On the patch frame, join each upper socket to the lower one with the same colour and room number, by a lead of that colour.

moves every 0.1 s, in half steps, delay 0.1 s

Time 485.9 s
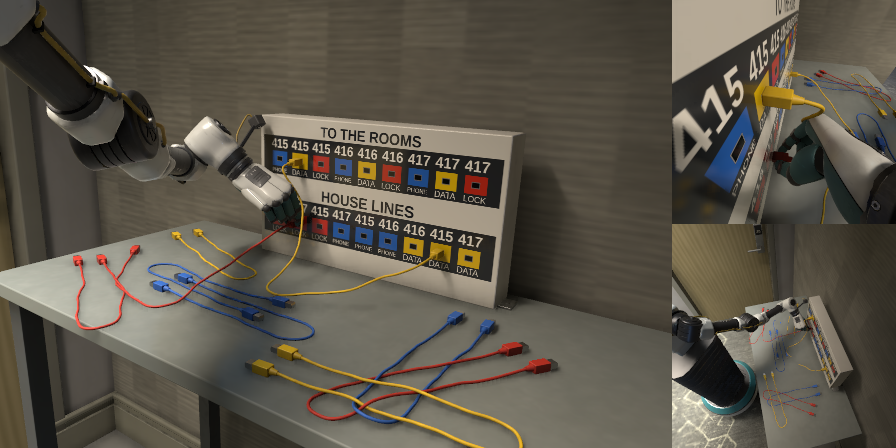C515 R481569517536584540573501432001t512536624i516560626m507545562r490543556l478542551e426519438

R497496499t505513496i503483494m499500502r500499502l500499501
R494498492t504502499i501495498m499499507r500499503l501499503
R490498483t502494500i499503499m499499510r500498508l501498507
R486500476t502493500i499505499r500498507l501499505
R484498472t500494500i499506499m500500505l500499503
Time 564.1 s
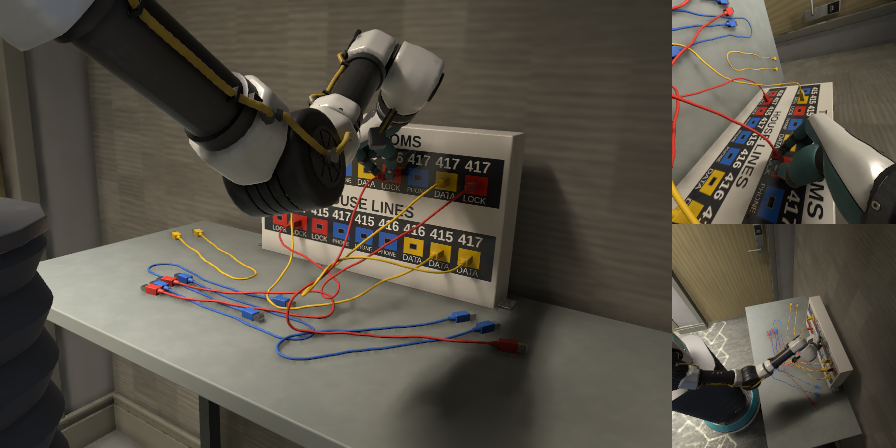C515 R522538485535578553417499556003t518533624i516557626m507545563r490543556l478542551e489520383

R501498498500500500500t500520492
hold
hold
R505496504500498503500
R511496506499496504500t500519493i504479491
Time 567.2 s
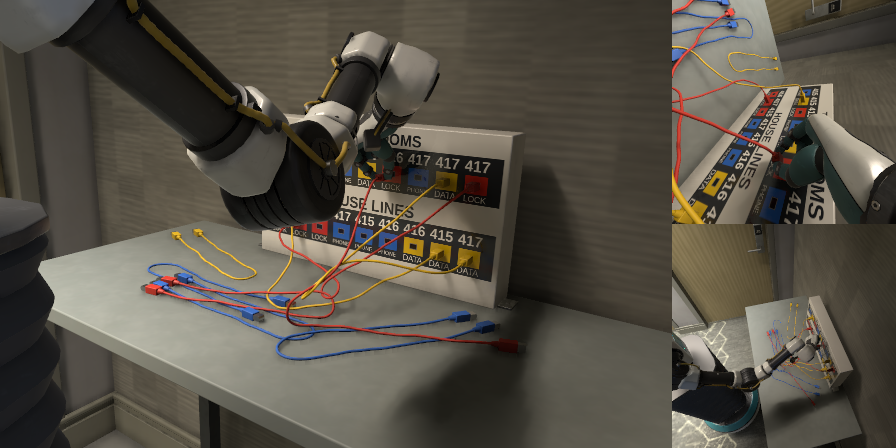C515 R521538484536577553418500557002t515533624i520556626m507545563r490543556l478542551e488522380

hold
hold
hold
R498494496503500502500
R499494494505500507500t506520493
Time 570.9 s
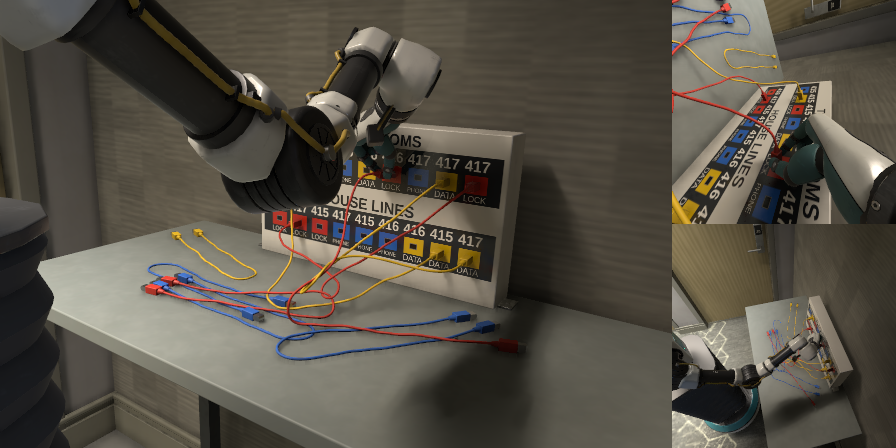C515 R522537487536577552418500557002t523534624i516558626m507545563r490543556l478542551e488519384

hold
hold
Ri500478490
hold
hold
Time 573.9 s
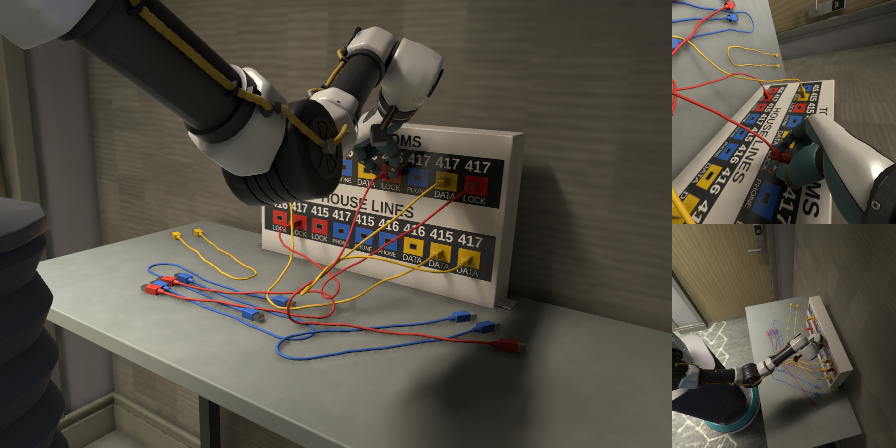C515 R523537487538577552417502556006t520531624i521559626m507545563r490543556l478542551e488518385

R481502472
R486498479t501500500
Rt499501500i499503500m500499504r500498502l500499501
Rt497501500i497502500m500499506r500499504l500500503
R497498500t496501500i496502499m500500507r500497505l500499504
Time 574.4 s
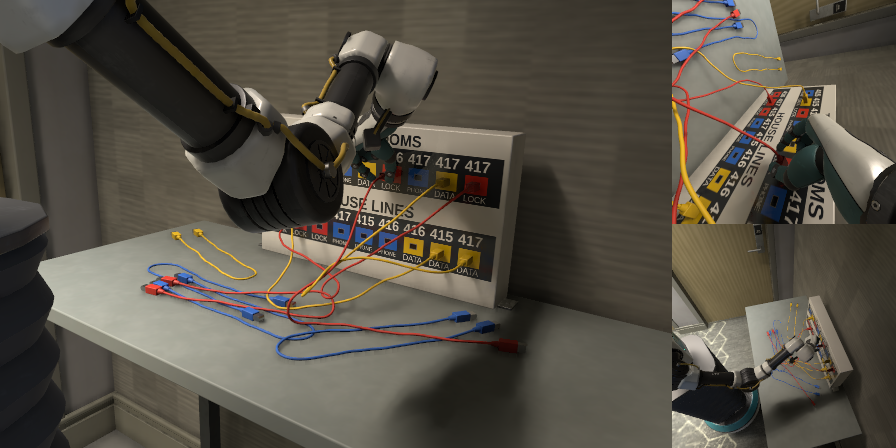C515 R521538482538577552418503556010t520529624i521564626m507544565r490542557l478541552e488523380

Rt496500500m500500506r500499506l501497504
Ri497500500m500500505l501498505
Ri498500500m500500504r500500504
Rt499505500i498497500r500500503l501500503
Ri500495500
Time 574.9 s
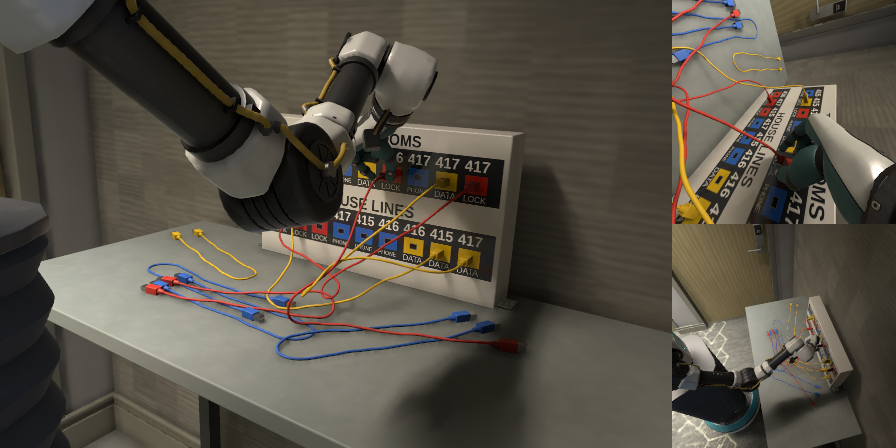C515 R521539483538577551417503556010t515529624i516565626m507544573r490540565l478539558e488523380

Ri500495500
Rt500504500i501495500
Rt500504500i500494500
Rt500504500
Rt500504500i501494500
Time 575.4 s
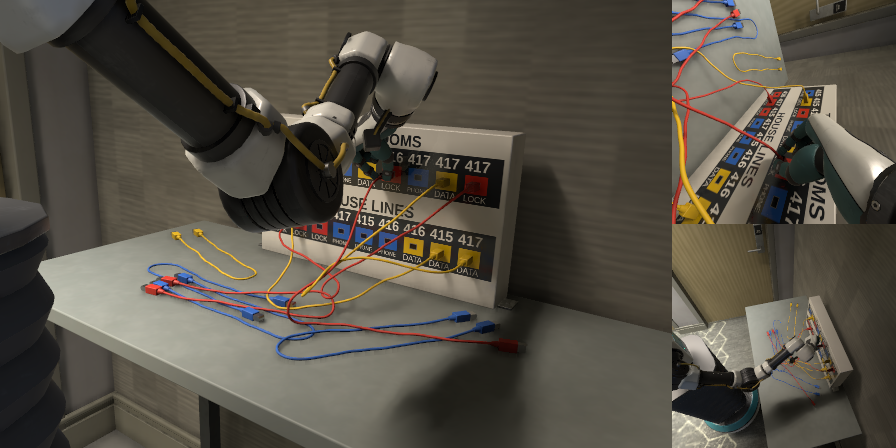C515 R521539483538577551417503556000t515536624i516557626m507544574r490540566l479539560e488523380

Rt500503499i501496499
Rt501510496i502489495m500500498r500500498l500501498
Rt502517493i503482492m500500497r500500497l500500497
R500496500t502521492i504479491
R502496504m500500497r500500497l501500497
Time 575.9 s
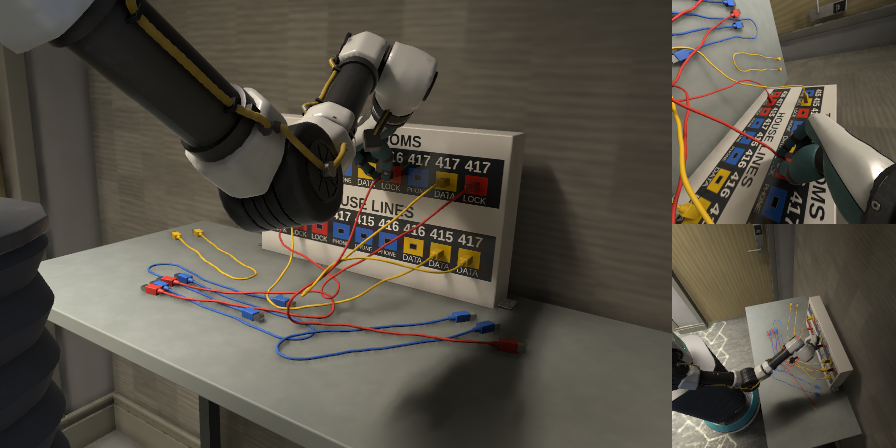C515 R521539483538577551417503556000t515538624i516554625m507544572r490540564l479539557e488523380

R507496508m500500497r500500497
R510496510m500500497l501501498
R513496513m500500497r500500497l500501498
R516496518
R519496520m500500497r500501497l500500498
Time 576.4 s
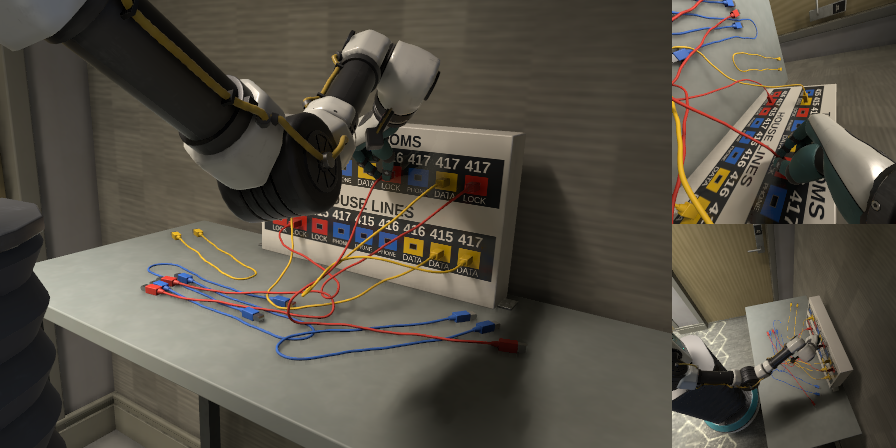C515 R521539483537578551417503556000t516538624i516554625m507544568r490540560l479540554e488521382

R519498520
R521500519m500500497r500501498l500501498
hold
hold
R516500512m500501498r500501499l500501499
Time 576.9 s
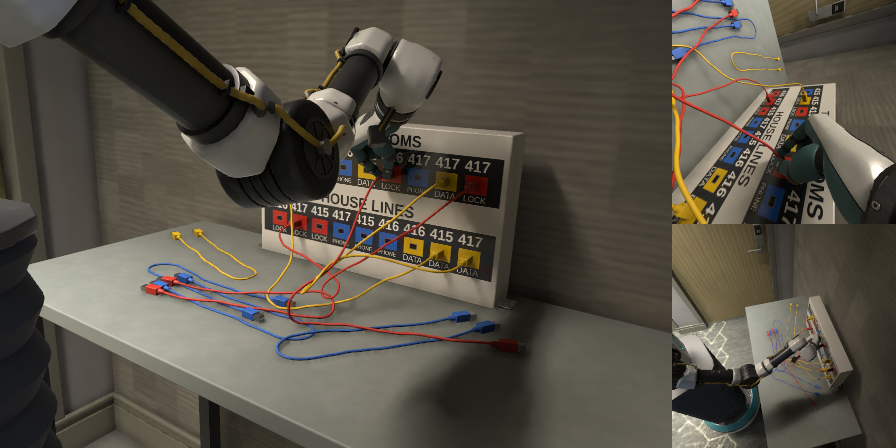C515 R522538485536578551417502556000t517538624i516554625m507544564r490541557l478541552e488518384

R511500509
R505500504
R500500500r499501499
R498500499
R497500498
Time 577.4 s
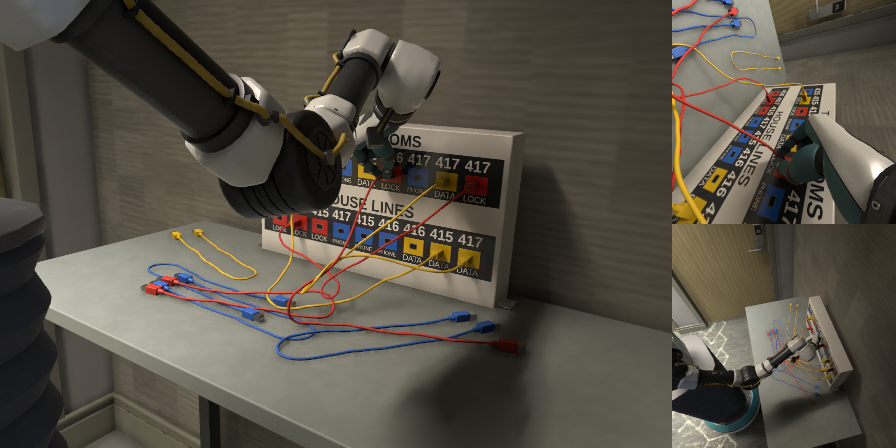C515 R522538484537577552417502556000t516538624i516554625m507545562r490542556l478542551e488520382

R497500498
hold
hold
R498494499t501517494i503483493m500500501r500500501l500500501
R497490498t501505497i501495497m500499505r500500503l500500503
R495482496t500492500i499509500m500499509r501498508l500499505
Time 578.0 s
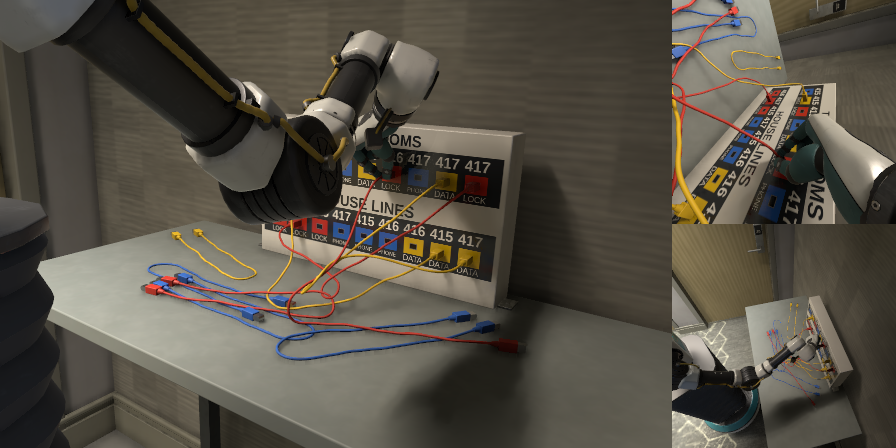C515 R521538484538577551418503556000t515538624i516554626m507545562r490542556l478542551e488521382

R495474493t500488500i499513500m499499509r500499506l501498505
R493474492t500487501i499515500l501498504
R495482493t499492501i499508500m500499503r500500502
R495490496t500498500m500500502r500500502l500500502
Rr500500502l500500502
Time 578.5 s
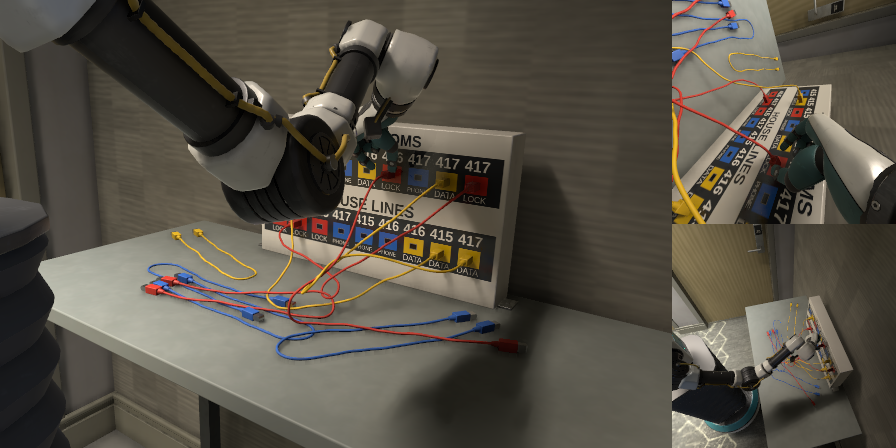C515 R521534483538577551418503556015t515526624i515568625m506544573r490541563l478540557e488521381

Rm500500501r500500502
hold
Rr500499501
R492486491l501499501
R483470479
R484448472504504495500
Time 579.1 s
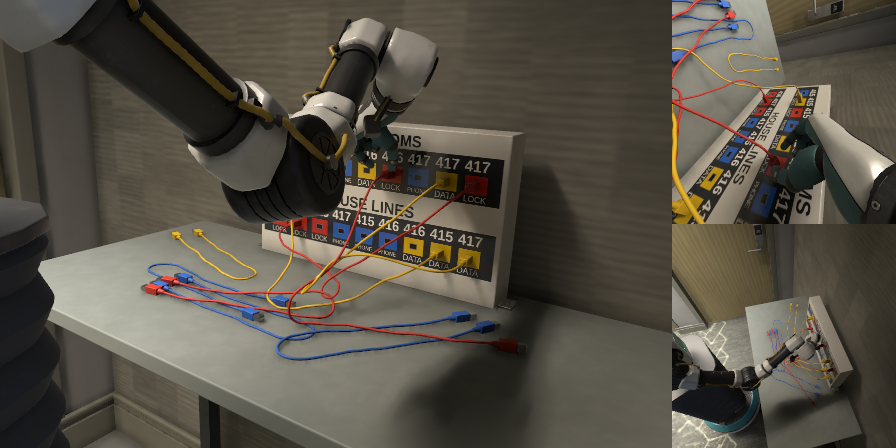C515 R520534483538577551417503556015t515526624i515569625m506543574r490540566l478539559e488521381

R490430477509510489500
R501416486514516483500
R509412495517522478500
R513416500519522476500
R512426501518520481500
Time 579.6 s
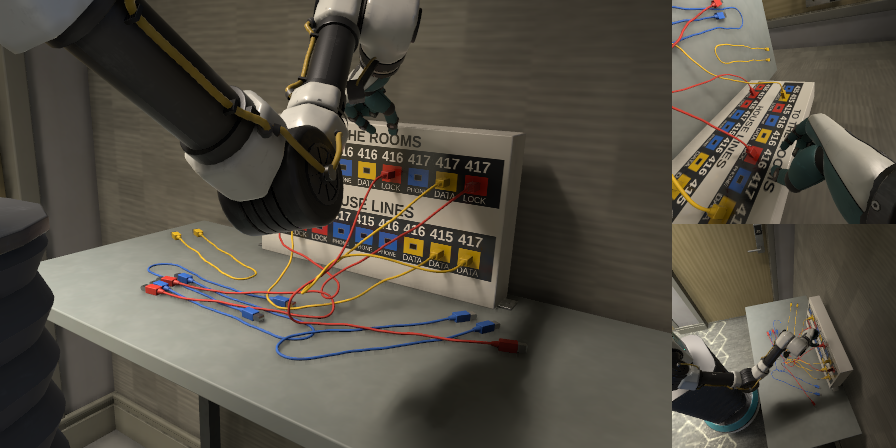C515 R520517479551568553424506565015t515526624i515569625m506543574r490540566l479539560e488523380

R511440499514516486500
R507456498511512489500
R502472497506506492500
R500486497
hold
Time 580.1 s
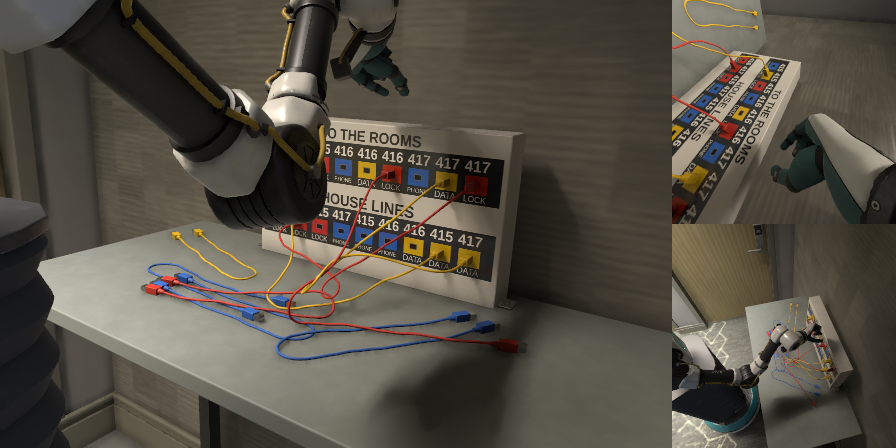C515 R524503479565555553434507575015t515526624i515569625m506543574r490540566l479539560e484523383

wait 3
R496496499
hold
R496496499
hold
hold
B502502500
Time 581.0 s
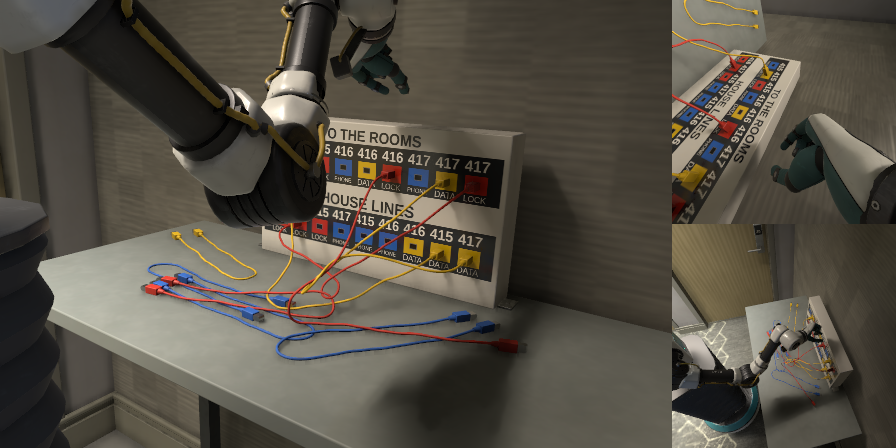C515 R524503479565554553434507575015t515526624i515569625m506543574r490540566l479539560e484523383

B508509500
B516518500
B525528500
B532537500
B538544500
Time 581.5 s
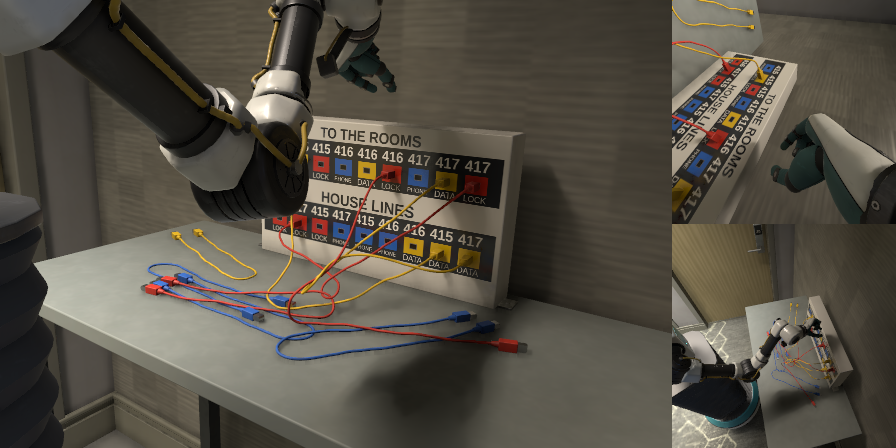C515 R517502487565554553434507575015t515526624i515569625m506543574r490540566l479539560e478523390

R496500505 B542548500
B544550500
B543549501
B541547501
B537542500
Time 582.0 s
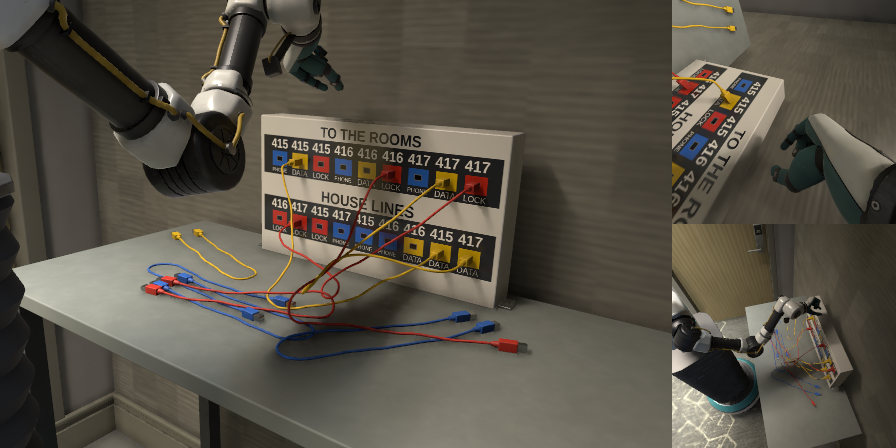C515 R496503515565554553434507575015t515526624i515569625m506543574r490540566l479539560e458523416

B532537500
B525529500
B518520500
B509510500
hold
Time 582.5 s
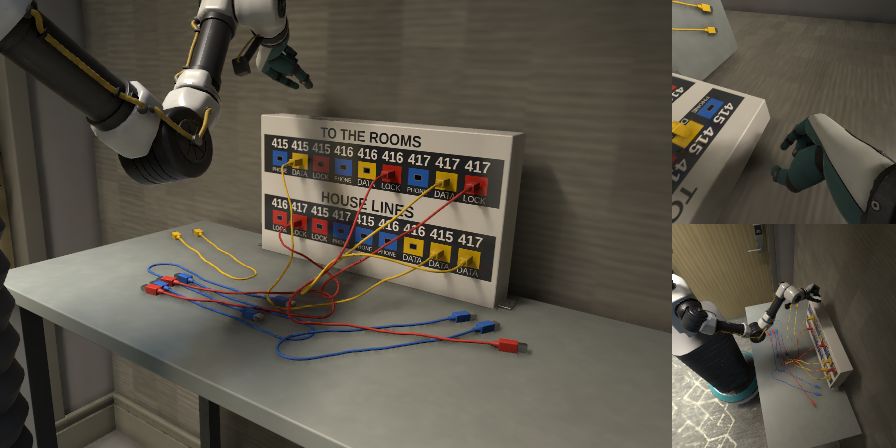C515 R482503531565554553434507575015t515526624i515569625m506543574r490540566l479539560e445523433

hold
hold
hold
hold
hold
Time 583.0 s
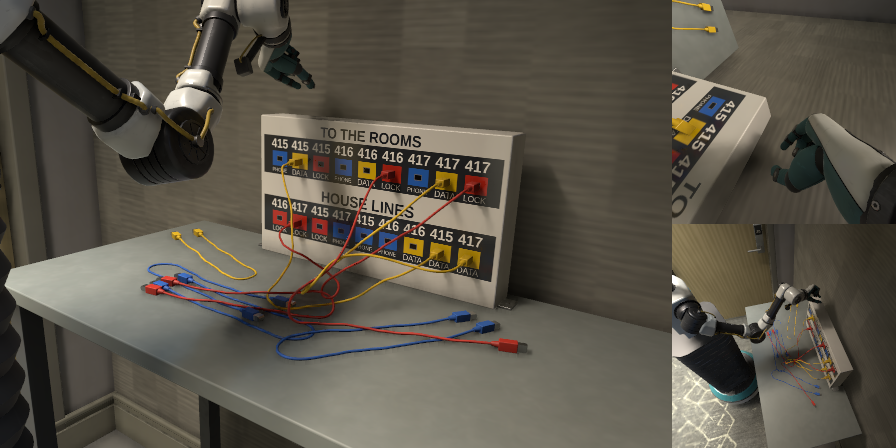C515 R484503530565554553434507575015t515526624i515569625m506543574r490540566l479539560e444523434

hold
hold
hold
hold
R486480479
